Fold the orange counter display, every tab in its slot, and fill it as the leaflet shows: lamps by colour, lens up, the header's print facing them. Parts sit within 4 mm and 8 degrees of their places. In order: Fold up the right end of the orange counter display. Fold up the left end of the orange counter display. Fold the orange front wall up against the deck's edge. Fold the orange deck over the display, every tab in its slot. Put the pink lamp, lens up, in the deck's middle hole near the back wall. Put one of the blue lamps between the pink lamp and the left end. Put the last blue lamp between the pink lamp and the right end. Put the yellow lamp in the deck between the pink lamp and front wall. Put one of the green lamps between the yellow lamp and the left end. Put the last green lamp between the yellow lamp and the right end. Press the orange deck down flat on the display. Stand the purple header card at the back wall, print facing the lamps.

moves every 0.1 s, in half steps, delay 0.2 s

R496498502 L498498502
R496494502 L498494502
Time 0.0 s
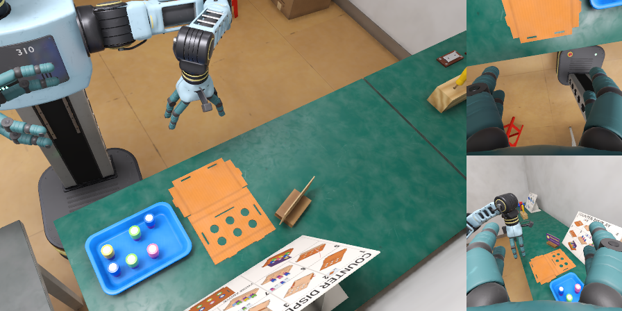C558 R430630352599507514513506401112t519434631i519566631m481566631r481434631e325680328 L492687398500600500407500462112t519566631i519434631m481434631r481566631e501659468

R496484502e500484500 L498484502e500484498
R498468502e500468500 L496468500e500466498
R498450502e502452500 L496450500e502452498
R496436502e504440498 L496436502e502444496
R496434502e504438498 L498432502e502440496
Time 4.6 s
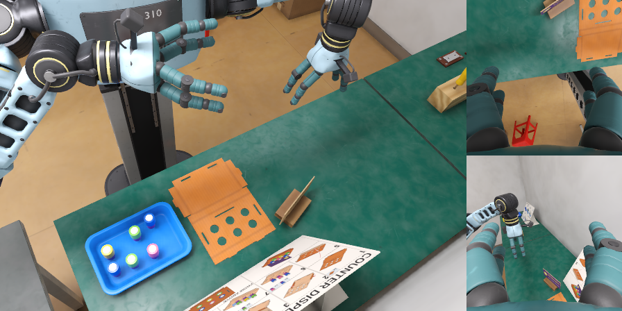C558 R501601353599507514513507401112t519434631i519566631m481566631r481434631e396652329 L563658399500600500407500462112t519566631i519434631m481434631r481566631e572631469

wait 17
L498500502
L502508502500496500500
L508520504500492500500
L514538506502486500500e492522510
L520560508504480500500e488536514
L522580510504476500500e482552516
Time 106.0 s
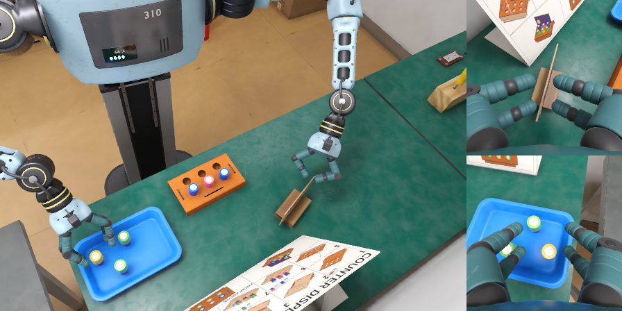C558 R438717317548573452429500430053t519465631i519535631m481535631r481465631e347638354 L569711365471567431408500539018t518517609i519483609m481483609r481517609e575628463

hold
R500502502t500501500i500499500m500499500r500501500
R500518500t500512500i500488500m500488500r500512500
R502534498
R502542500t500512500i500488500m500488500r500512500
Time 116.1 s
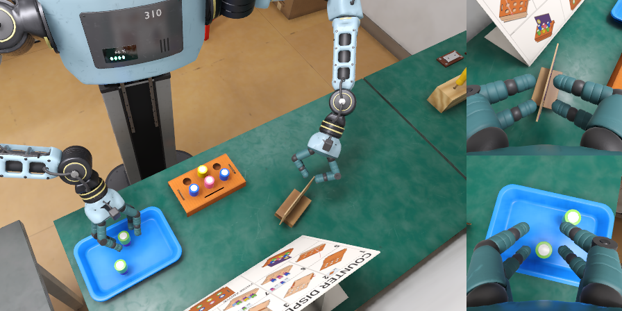C558 R453724329539583460430499429034t519475631i519526631m481526631r481474631e359651345 L569711365471567431408500539018t518517609i519483609m481483609r481517609e575628463

R498518502t500505500i500495500m500496500r500504500
Ri500495500m500495500r500505500
Rt500501499i500498499m500498499r500502499
Rt500503498i500493497m500492497r500508497
Rt500506497i500489495m500487495r500513495
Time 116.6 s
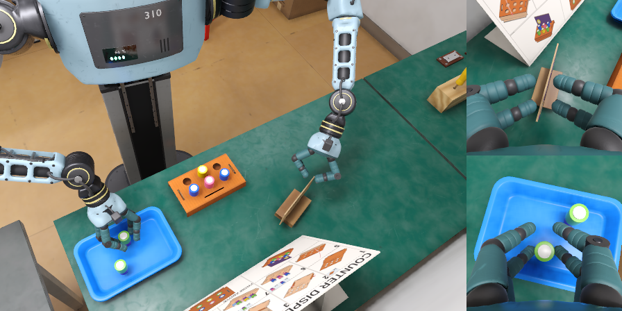C558 R453728329540583460430500429020t519482631i519518631m481521631r481480631e361653346 L569711365471567431408500539018t518517609i519483609m481483609r481517609e575628463

Rt500506498i500489496m500486495r500514495
hold
Ri500497499
hold
hold
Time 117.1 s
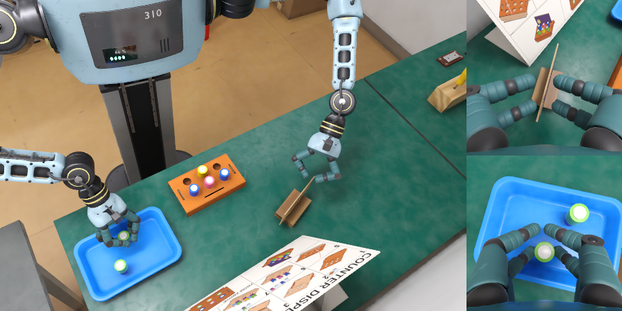C558 R453729329540583461430500429002t519488628i519507626m481520630r481481630e361653346 L569711365471567431408500539018t518517609i519483609m481483609r481517609e575628463

R498468502e496482492
R500438504
R514416516500496502500
R530416530502490504500
R555440555504484508500
R577468575506478510500e579532459
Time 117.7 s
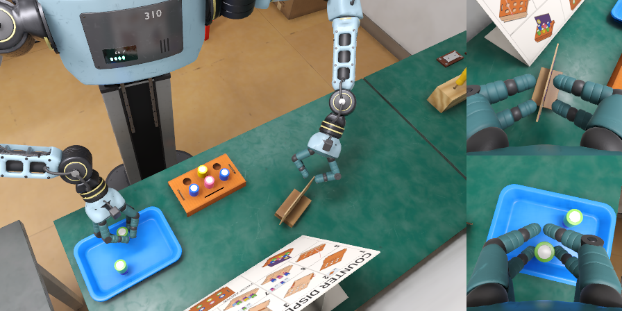C558 R453721329540583461430500429002t519488628i519506626m481520630r481481630e359650345 L569711365471567431408500539018t518517609i519483609m481483609r481517609e575628463

R591490589506474512500e605546457
R595498593506472512500e618548464
R597500595506470512500e626548472
R597500597506470512500e630544482
R595500597508470512500e634538492
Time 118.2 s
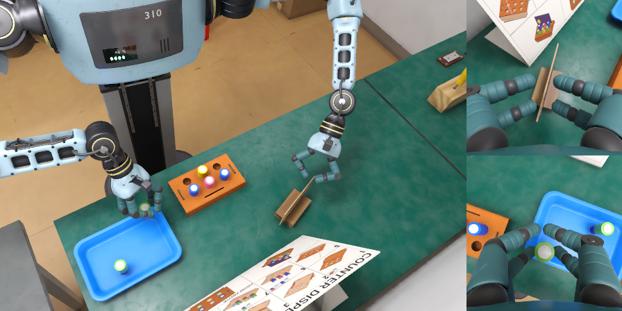C558 R469714344539587470441498419002t519488628i519506626m481520630r481481630e375656338 L569711365471567431408500539018t518517609i519483609m481483609r481517609e575628463

R595500595508470512500e636530502
R595500595508472512500e634524512
R597500595506472510500e634518522
R595500595506472510500e630514532
R595500595506470510500e625508540
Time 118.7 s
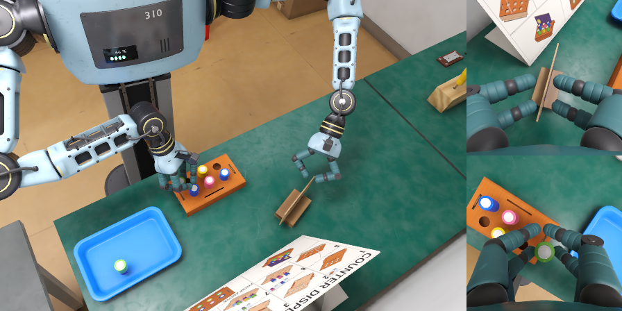C558 R489714364536592482460497408002t519488628i519506626m481520630r481481630e403664336 L569711365471567431408500539018t518517609i519483609m481483609r481517609e575628463

R593504593508470510500e617504550
R585512587508472510500e605502553
R561528563506480506500
R534540536
R512534514
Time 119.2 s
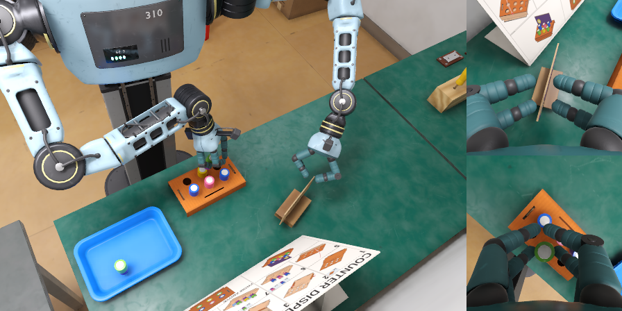C558 R509716384530595493480499402002t519488628i519506626m481520630r481481630e430666345 L569711365471567431408500539018t518517609i519483609m481483609r481517609e575628463

hold
hold
hold
hold
hold
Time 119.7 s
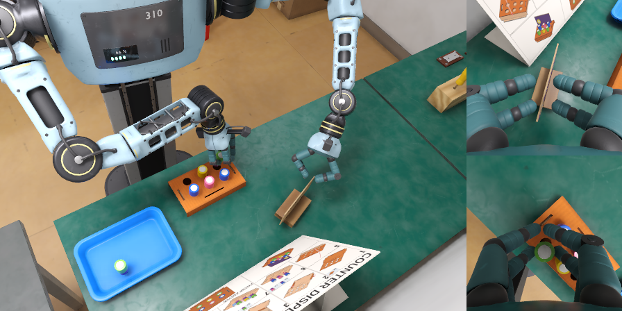C558 R514721388529596496485500401002t519488628i519506626m481520630r481481630e434667349 L569711365471567431408500539018t518517609i519483609m481483609r481517609e575628463

R500510498
R502518496
R504522496
R506518498500500498500
R500512500498500488500
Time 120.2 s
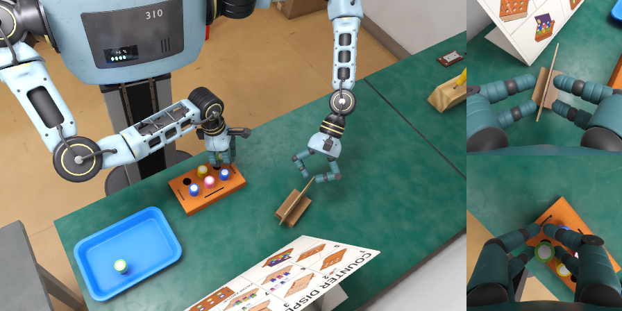C558 R514723388529596496485500401002t519488628i519506626m481520630r481481630e434668349 L569711365471567431408500539018t518517609i519483609m481483609r481517609e575628463

R494508502496500478500
R484506502494500468500
R478506504494500462500e444514483
R478510502494500464500m500487496
R482512502496500470500
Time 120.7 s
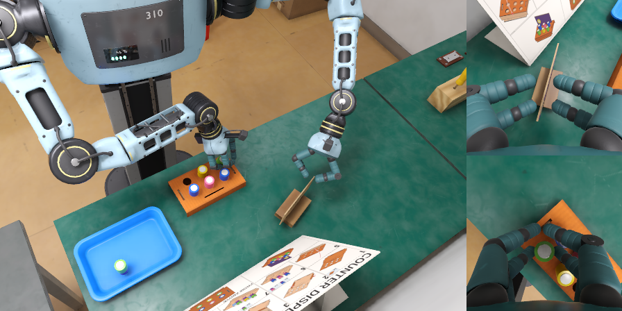C558 R515725388538592494485500401002t519488628i519506626m481519630r481481630e430670349 L569711365471567431408500539018t518517609i519483609m481483609r481517609e575628463

R488516502496500480500
R494516502498500490500
R496512502
hold
hold
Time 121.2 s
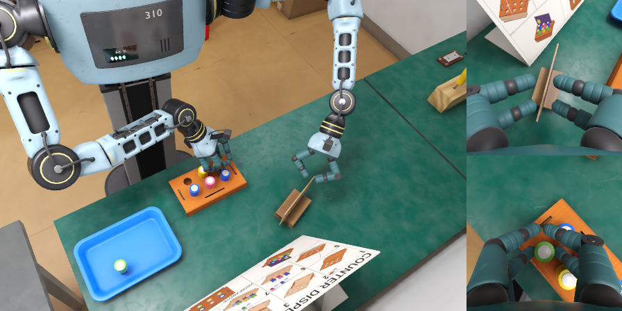C558 R512728388555583491484500401002t519488628i519506626m481520630r481481630e421673347 L569711365471567431408500539018t518517609i519483609m481483609r481517609e575628463

hold
hold
Rt500499500i500502501m500489496r500511496
Rt500493502i500510503m500496499r500503499
Rt500486502i500518504m500505500r500494500
Rt500486503i500519504m500508501r500491501
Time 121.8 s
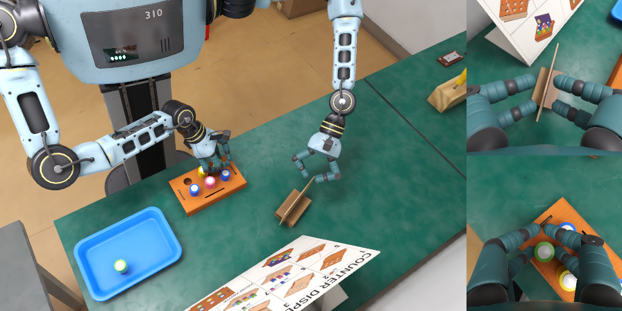C558 R512729388555583491484500401003t519488628i519507627m481520630r481481630e421673347 L569711365471567431408500539018t518517609i519483609m481483609r481517609e575628463

Rm500509501r500491501
Rm500506501r500495501
Rt500498500i500505501m500502500r500498500
Ri500504501
Ri500504501
Ri500504500
hold
